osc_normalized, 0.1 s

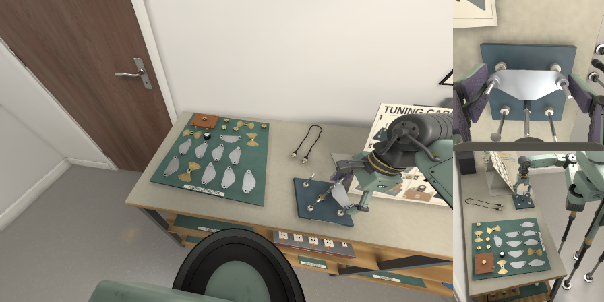R 498 -311 68, 0 1 -100, -100 1 0, 96. Base. Camera 234 12 495, 67 10 -74, 15 -99 0

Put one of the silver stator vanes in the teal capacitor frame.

[0.001, 0.000, -0.049, 0.000, 0.000, 0.000, -0.47, 0.000, 0.000, 0.000]
